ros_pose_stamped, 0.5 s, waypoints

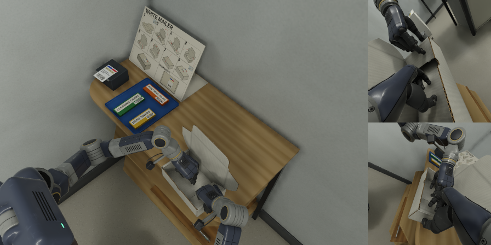R 495 -115 909, 2 11 -99, 26 96 12, 20, tips 15 24 124, 14 73 126, 6 43 74, -10 40 66, -22 39 59. L 539 14 867, 14 0 -99, -10 100 -1, 17, tips 15 -25 123, 15 -71 124, 7 -43 72, -9 -40 65, -21 -39 59. Base. Camera 138 -393 2019, 41 43 -80, 73 -68 0
right_pose: {position: {x: 0.4945, y: -0.1148, z: 0.9090}, orientation: {x: 0.132, y: 0.990, z: 0.058, w: 0.001}}
right_gripper: {position: 0.0197}
right_thumb: {thumb_x: 0.0149, thumb_y: 0.0237, thumb_z: 0.1243}
right_index: {index_x: 0.0144, index_y: 0.0734, index_z: 0.1255}
right_middle: {middle_x: 0.0061, middle_y: 0.0433, middle_z: 0.0741}
right_ring: {ring_x: -0.0100, ring_y: 0.0402, ring_z: 0.0659}
right_little: {little_x: -0.0217, little_y: 0.0394, little_z: 0.0594}
left_pose: {position: {x: 0.5387, y: 0.0139, z: 0.8666}, orientation: {x: -0.049, y: 0.996, z: -0.002, w: 0.072}}
left_gripper: {position: 0.0170}
left_thumb: {thumb_x: 0.0149, thumb_y: -0.0253, thumb_z: 0.1226}
left_index: {index_x: 0.0146, index_y: -0.0713, index_z: 0.1243}
left_middle: {middle_x: 0.0065, middle_y: -0.0432, middle_z: 0.0725}
left_ring: {ring_x: -0.0095, ring_y: -0.0400, ring_z: 0.0652}
left_little: {little_x: -0.0209, little_y: -0.0388, little_z: 0.0589}
base: {forward: 0.0000, left: 0.0000, turn_left: 0.000}

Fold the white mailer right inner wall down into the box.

right_pose: {position: {x: 0.4945, y: -0.1148, z: 0.8910}, orientation: {x: 0.132, y: 0.991, z: 0.005, w: -0.004}}
right_gripper: {position: 0.0182}
right_thumb: {thumb_x: 0.0147, thumb_y: 0.0242, thumb_z: 0.1245}
right_index: {index_x: 0.0153, index_y: 0.0693, index_z: 0.1256}
right_middle: {middle_x: 0.0057, middle_y: 0.0433, middle_z: 0.0737}
right_ring: {ring_x: -0.0101, ring_y: 0.0403, ring_z: 0.0657}
right_little: {little_x: -0.0214, little_y: 0.0395, little_z: 0.0590}
left_pose: {position: {x: 0.5386, y: 0.0162, z: 0.8528}, orientation: {x: -0.048, y: 0.997, z: 0.006, w: 0.066}}
left_gripper: {position: 0.0234}
left_thumb: {thumb_x: 0.0152, thumb_y: -0.0202, thumb_z: 0.1239}
left_index: {index_x: 0.0147, index_y: -0.0737, index_z: 0.1251}
left_middle: {middle_x: 0.0065, middle_y: -0.0433, middle_z: 0.0724}
left_ring: {ring_x: -0.0095, ring_y: -0.0401, ring_z: 0.0654}
left_little: {little_x: -0.0206, little_y: -0.0388, little_z: 0.0589}
base: {forward: 0.0000, left: 0.0002, turn_left: 0.000}
